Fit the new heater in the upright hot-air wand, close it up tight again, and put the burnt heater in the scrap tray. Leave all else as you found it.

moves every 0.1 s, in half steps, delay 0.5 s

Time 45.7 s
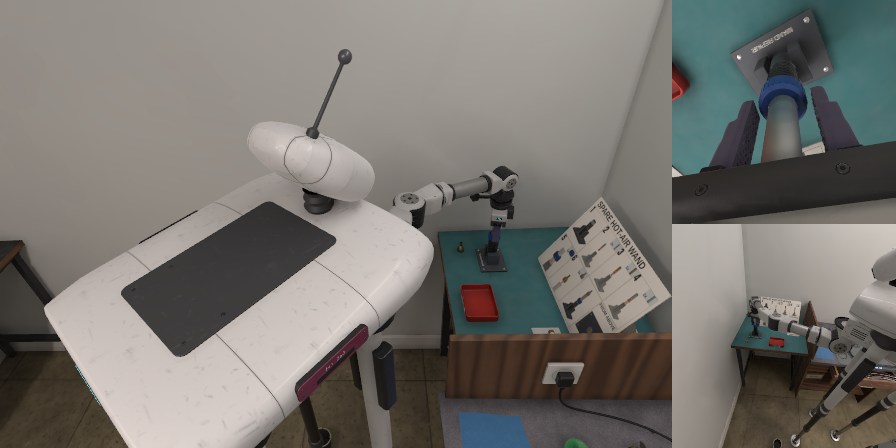C537 R614756552500600500530500595048e534690510

R500500500501622499500
R500500500500622500500
R499500501500622500500
R500500500500622500500
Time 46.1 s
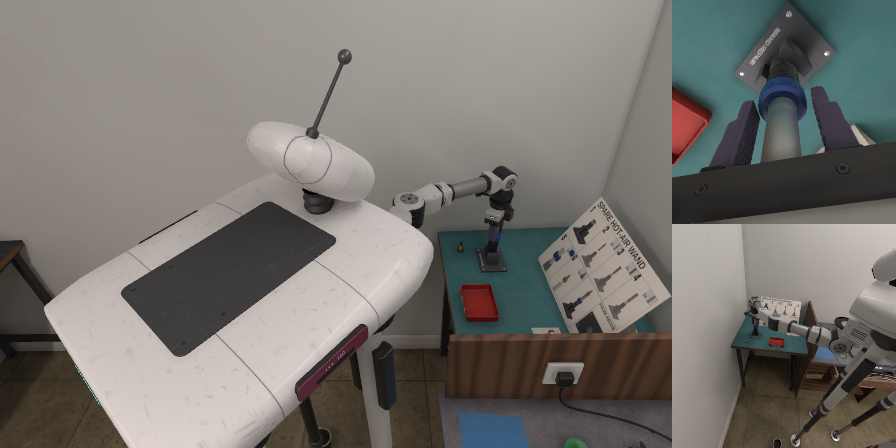C537 R613756552500600499578500562048e534690510

R500500500500622500500
R500500500500622500500
R500500500500622500500
R500500500500622500500
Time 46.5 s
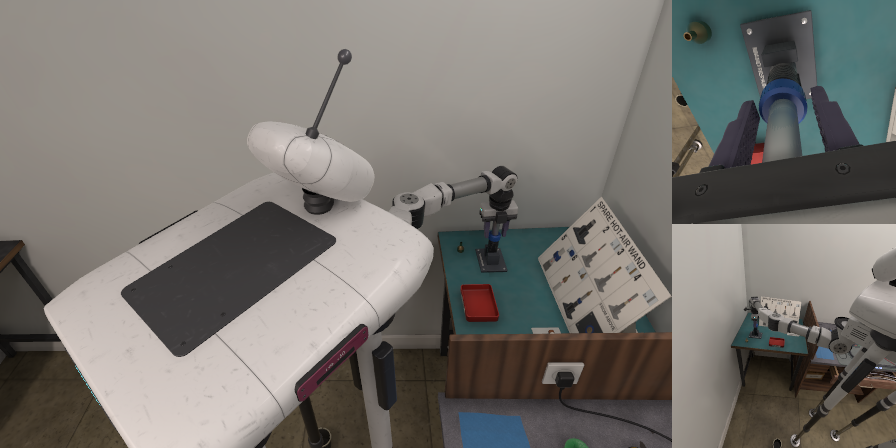C537 R613756552500600499597500477048e534690510

R500500500500622500500
R500500500500622500500
R500500500500622500500
R500500500500622500500
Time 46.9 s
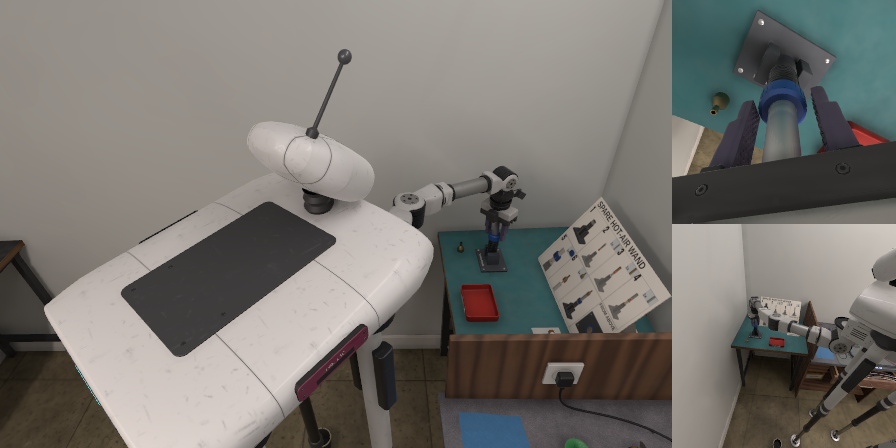C537 R613756553499600500543500410048e534690510

R500500500500620500500
R500500500500620500500
R500500500499622501500
R500500500499622501500
